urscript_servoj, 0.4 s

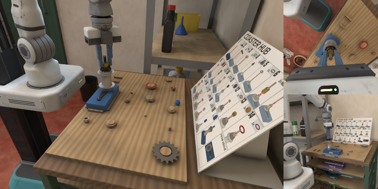R joints 17 -1 124 0 57 34, 405 -106 1008, 0 0 -100, 77 63 0, 22. Torso joints 431. Camera 618 -668 1241, -11 84 -52, 99 16 4
servoj([0.2987, -0.0201, 2.1701, 0.0008, 0.9895, 0.5864])
rq_move(203)
set_torso([0.431])

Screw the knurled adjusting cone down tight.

servoj([0.2957, -0.0173, 2.1680, -0.0026, 0.9963, 1.4530])
rq_move(217)
